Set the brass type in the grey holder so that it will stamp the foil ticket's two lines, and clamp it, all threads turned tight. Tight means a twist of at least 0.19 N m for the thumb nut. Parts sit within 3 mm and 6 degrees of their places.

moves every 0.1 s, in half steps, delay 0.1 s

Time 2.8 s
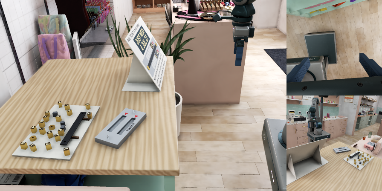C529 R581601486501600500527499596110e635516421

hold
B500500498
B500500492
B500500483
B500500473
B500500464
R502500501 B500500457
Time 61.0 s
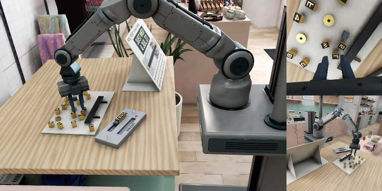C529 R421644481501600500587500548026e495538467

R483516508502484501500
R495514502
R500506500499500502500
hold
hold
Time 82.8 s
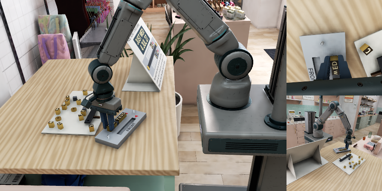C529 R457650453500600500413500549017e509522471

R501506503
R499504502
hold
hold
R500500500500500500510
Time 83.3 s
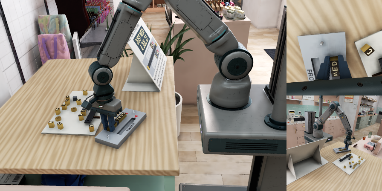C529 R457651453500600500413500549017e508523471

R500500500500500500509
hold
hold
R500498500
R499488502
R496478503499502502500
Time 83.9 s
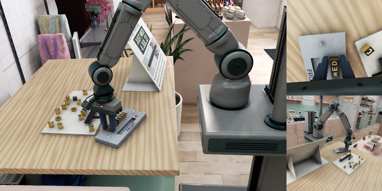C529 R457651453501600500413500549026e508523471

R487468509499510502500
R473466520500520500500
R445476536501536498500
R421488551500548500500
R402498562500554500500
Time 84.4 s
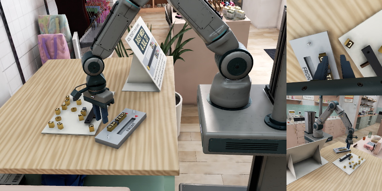C529 R448644459500600500424500565026e510522473

R393500571500556500500
R390500574500558500500
R388500573500558500500
R388500573499558502500
R391500572499556502500
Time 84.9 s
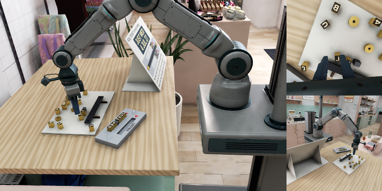C529 R419644478501600500468500595026e496537477

R401500566500554500500
R412502556502552501500
R437510541501540503500
R461516526501526503500
R481514513501512503500
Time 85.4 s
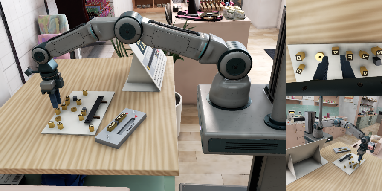C529 R398645493501600500511500599026e482563482

R492512503499504502500
hold
R500502500500500500500
hold
R498500499
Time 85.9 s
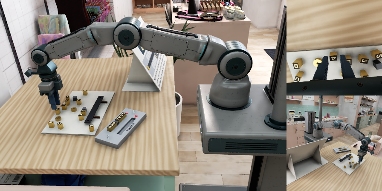C529 R396647494500600500515500599026e481568483

hold
hold
R501504498500498500500
R499510497500496500500
R499518497
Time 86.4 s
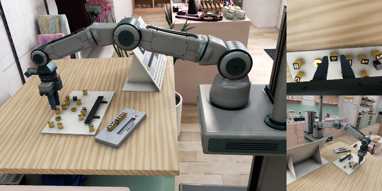C529 R396648494500600500514500599026e481569482

R498520499
R500518500
R500514500
hold
hold
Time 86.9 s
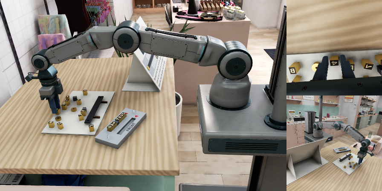C529 R395652494500600500513500599026e480571482

R500500500500500500484
hold
hold
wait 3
R500488500
R502474501
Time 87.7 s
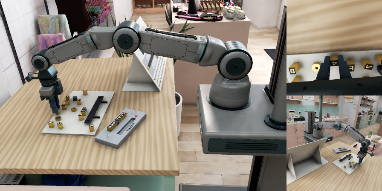C529 R395652494500600500513500599017e480571482

R507456499500496500500
R515448496500492500500
R534452489500482500500
R557464483500472500500
R584480476500464500500
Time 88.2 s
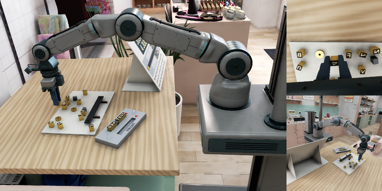C529 R401642492500600500504500600017e483560482

R605492470500458500500
R617498467500456500500
R619500468501454498500
R620500466501454498500
R620502466501454498500
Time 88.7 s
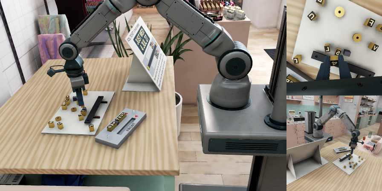C529 R429640484499600500464499593017e500532480

R622500467501454498500
R620500466499456497500
R619500468499456497500
R616502469501456498500
R605502470501456498500
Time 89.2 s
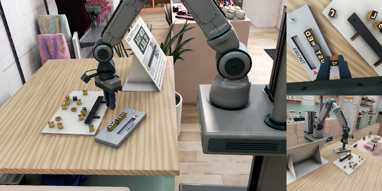C529 R461640474499600500429500571017e518516479

R588504473501460498500
R559512483501472498500
R536518490498484499500
R516518494498492499500
R505514498
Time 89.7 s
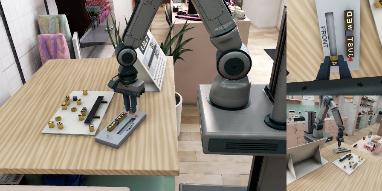C529 R478642469500600500413500549017e527510478

R500508500
hold
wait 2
R500500500
R500502500
R500506500
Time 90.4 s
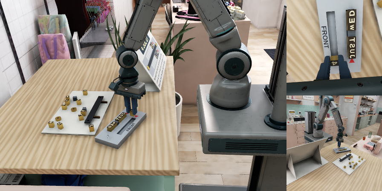C529 R478644469500600500413500549017e526511478

R500508500
R499510502
R499512502
R500512500
R500510500
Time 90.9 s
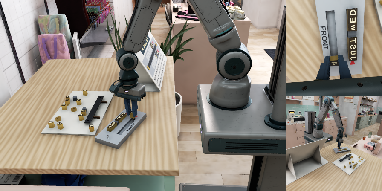C529 R478647469500600500413500549017e524512478

R500510500
R500512500
R500512500
R502510501
R502508501
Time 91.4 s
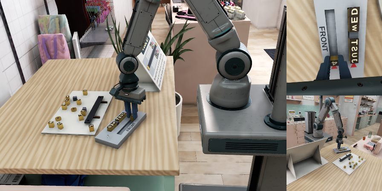C529 R478650469500600500413500549017e521514478

R502506501
hold
hold
hold
R500502500500500500510
R500502500500500500505
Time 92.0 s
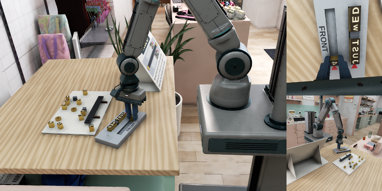C529 R478651469500600500413500549017e520515478

hold
hold
R499492502
R499482502
R493472506500506500500
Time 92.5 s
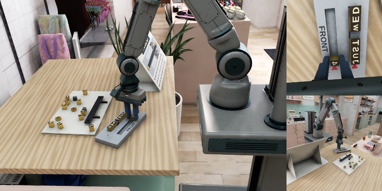C529 R478651469500600500413500549022e520515478

R480466510500516500500
R456472519500530500500
R429484533500546500500
R406494544500556500500
R392498551500560500500
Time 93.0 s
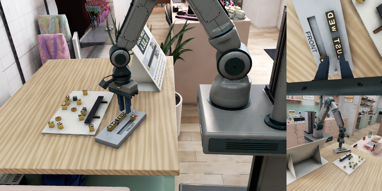C529 R469644474500600500425500566022e522514479

R386500555500562500500
R383500556500564500500
R389500552500562500500
R400500548500560500500
R420506538499550502500
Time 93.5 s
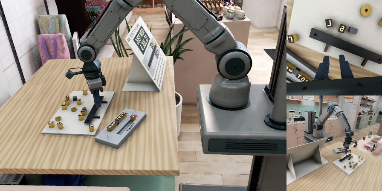C529 R440644488501600500474500596022e506527481

R446514525501536503500
R469516514501522503500
R487514505500510500500
R496510503
hold
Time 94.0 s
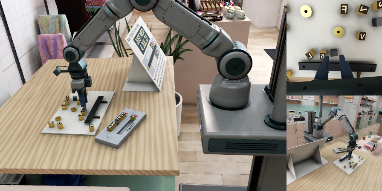C529 R427647494500600500503500600022e497536482

hold
R501500498
hold
hold
R500494500500506500500
R500488500500518500500
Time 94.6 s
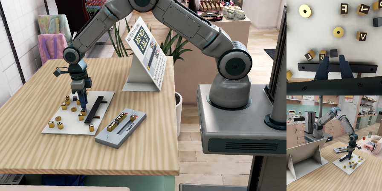C529 R427647494500600500503500600022e497537482

R500488500500542500500
R498492499500568500500
R496496498500590500500
R496498500500602500500
R497500501500608500500
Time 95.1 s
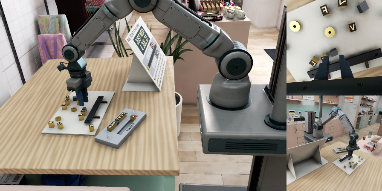C529 R426645494500600500549500587022e497536477

R497500501500608500500
R496500498500598500500
R496500498500586500500
R498506499500560500500
R500510500500534500500
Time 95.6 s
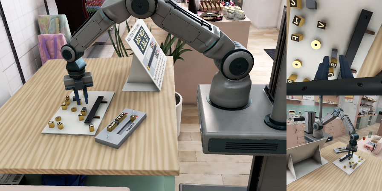C529 R425645494500600500599500513022e495538469

R502510501500514500500
R502508501
hold
hold
hold
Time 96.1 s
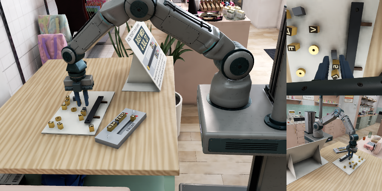C529 R425647494500600500600500498022e494539468

R499506502
R499512502
R499520502
R502524501
R500522500
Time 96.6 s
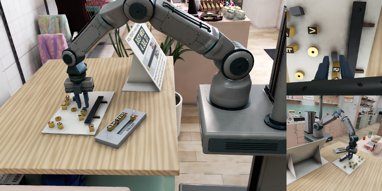C529 R425650494500600500600500498022e493541468

R500516500
R500508500
hold
hold
R500500500500500500486
hold
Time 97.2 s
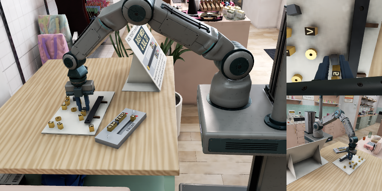C529 R425653494500600500600500498022e492542468

hold
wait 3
R500490500
R500476500
R503464499
R507462499500496500500
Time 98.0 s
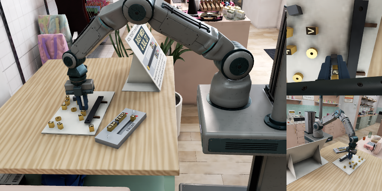C529 R425651494500600500600500498013e493541468

R522470495500486500500
R537484491500476500500
R560494484500464500500
R576498480500456500500
R585500478500454500500
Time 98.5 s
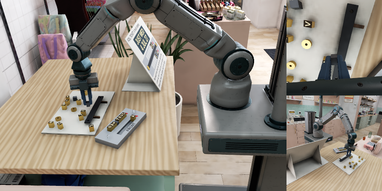C529 R433645492500600500599500515013e499533468

R584502477501454498500
R570510482501460498500
R551518486499468497500
R530528492498480499500
R512534497500490500500
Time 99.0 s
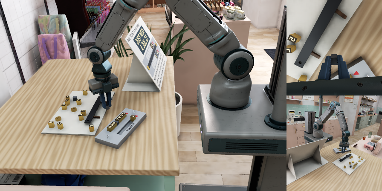C529 R453647487500600500586500551013e509523469

R504532500
R500524500
R500512500
hold
hold
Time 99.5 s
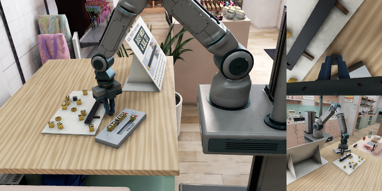C529 R454654487500600500584500555013e506525470

R500500500
R500504500
R500508500
R500508500
R500506500
R500504500
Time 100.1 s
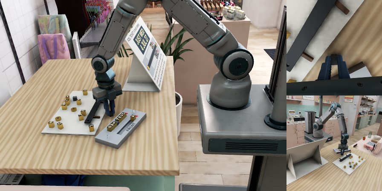C529 R454655486500600500584500555013e505526470

R500500500
hold
hold
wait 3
R500500500500500500513
hold
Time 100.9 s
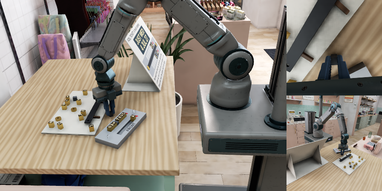C529 R454655486500600500584500555013e505526470

hold
hold
R500494500
R500482500
R502468501500504500500
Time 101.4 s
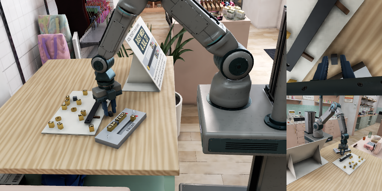C529 R454654486500600500584500555026e505526470

R502454501500510500500
R500454500500526500500
R498464499500552500500
R498478499500574500500
R496490498500588500500
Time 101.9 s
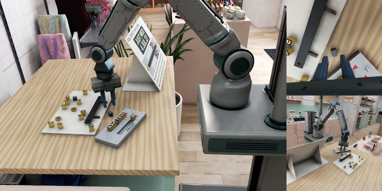C529 R454644487500600500596500529026e511521467

R499498497498596499500
R499500497498600499500
R498500499500598500500
R498502499500594500500
R498506499500582500500
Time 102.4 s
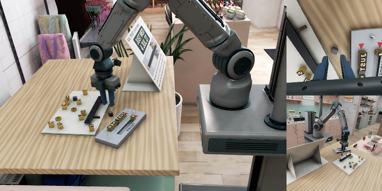C529 R454644486500600500583500444026e510523458

R498514499500562500500
R498518499500538500500
R500516500500516500500
R502510501500504500500
R502504501
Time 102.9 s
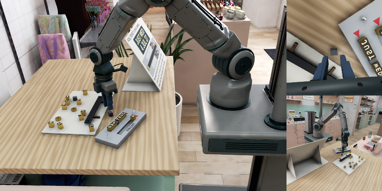C529 R453647486500600500554500416026e507526453

hold
hold
R500508500500500500500
R500516500
R500522500
R500524500
